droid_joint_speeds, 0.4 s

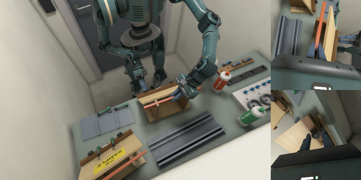R joints -19 11 -23 129 -25 -60 143, 401 -160 75, 81 -4 -58, -53 38 -76, 35. L joints 76 3 -70 48 -85 72 -54, 579 -84 194, -4 -58 -81, -100 6 1, 9. Torso joints 484. Base. Camera 839 -321 842, -51 12 -86, 38 92 -10

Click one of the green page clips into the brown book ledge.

[-0.03, 0.24, 0.14, 0.25, 0.37, -0.33, -0.17, 0.74, 0.00, 0.00, 0.00, -0.01, 0.00, 0.00, 0.00, 1.00, 0.001, 0.000, 0.000, 0.000]
